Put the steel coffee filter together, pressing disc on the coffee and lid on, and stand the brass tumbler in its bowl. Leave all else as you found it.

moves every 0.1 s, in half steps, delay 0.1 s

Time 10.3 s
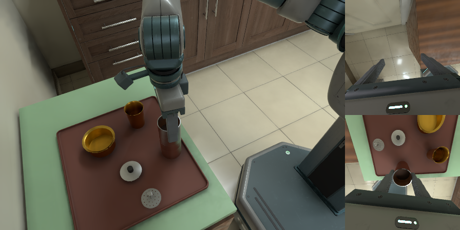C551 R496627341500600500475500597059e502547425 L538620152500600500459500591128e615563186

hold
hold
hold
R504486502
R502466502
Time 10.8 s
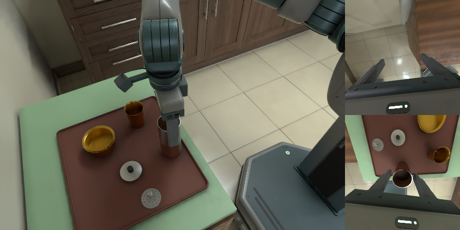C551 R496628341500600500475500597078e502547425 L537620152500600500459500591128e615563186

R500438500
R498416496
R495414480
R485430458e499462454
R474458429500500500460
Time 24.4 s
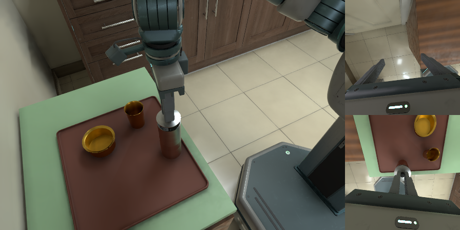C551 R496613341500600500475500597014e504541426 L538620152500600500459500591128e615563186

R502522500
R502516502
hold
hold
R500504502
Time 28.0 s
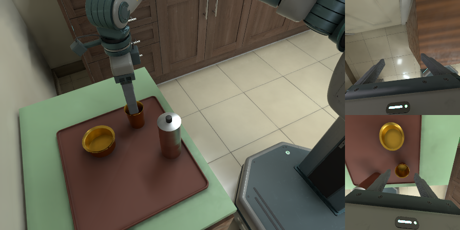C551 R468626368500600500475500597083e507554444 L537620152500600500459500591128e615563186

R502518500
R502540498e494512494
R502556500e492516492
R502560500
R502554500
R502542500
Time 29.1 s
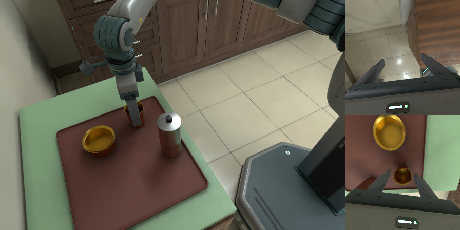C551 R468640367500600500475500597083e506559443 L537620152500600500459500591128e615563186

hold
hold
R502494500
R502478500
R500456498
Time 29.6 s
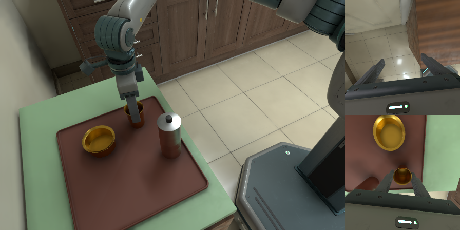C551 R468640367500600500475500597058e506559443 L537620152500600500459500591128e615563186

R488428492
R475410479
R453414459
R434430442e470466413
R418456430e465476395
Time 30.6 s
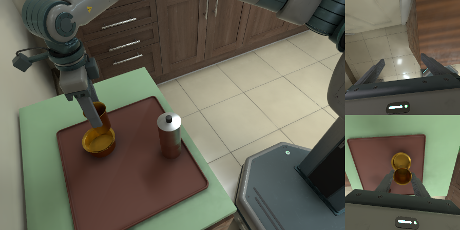C551 R446621349501600500475500597058e499551418 L537620152500600500459500591128e615563186

R480498485
R490498494
hold
hold
hold
R504518502
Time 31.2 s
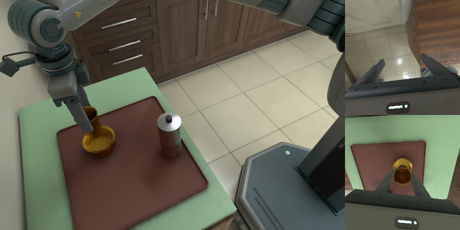C551 R443621346500600500475500597058e498551412 L537620152500600500459500591128e615563186

R506540504
R504560504
R502568504
R502566504
R502560502e494526494
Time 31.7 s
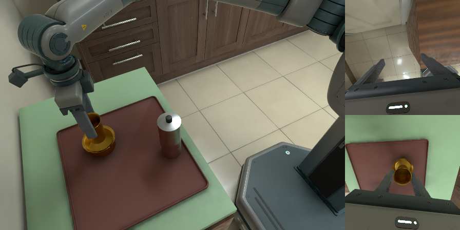C551 R443629346500600500475500597058e497556412 L537620152500600500459500591128e615563186

R502546502
R502532500
R502518502
R502508502
hold
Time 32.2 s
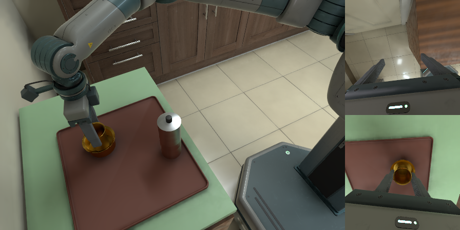C551 R443639346500600500475500597058e496560412 L537620152500600500459500591128e615563186

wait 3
R502500502
hold
hold
R502500502500500500519
hold
hold
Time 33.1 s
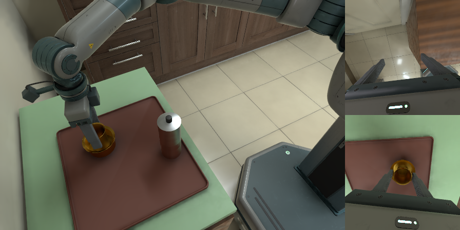C551 R443639346500600500475500597077e496560413 L537620152500600500459500591128e615563186

hold
R502484502
R502460502
R508428504
R520398511
R537380519
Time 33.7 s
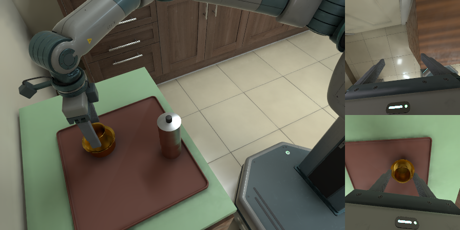C551 R444632346500600500475500597077e497555414 L537620152500600500459500591128e615563186

R555374530
R565382534
R565394534e527448543
R555416528e523456533
R541438521
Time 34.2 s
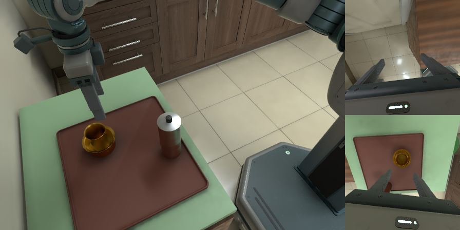C551 R453610351499600500475500597077e502546423 L538620152500600500459500591128e615563186

R528462515
R514480508
R508492504500500498500
R504496502
hold
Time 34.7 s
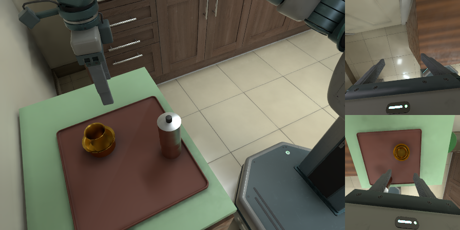C551 R458602354499600500475500597077e504541427 L537620152500600500459500591128e615563186

hold
hold
hold
hold
hold
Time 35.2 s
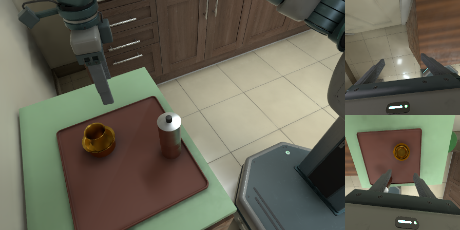C551 R459602354500600500475500597077e504541426 L537620152500600500459500591128e615563186

hold
hold
hold
hold
hold
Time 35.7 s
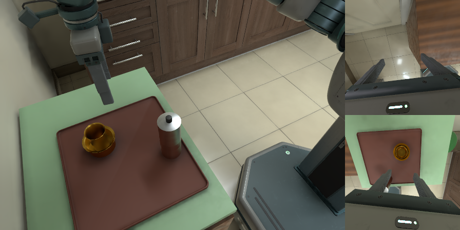C551 R459602354500600500475500597077e504541426 L537620152500600500459500591128e615563186

done
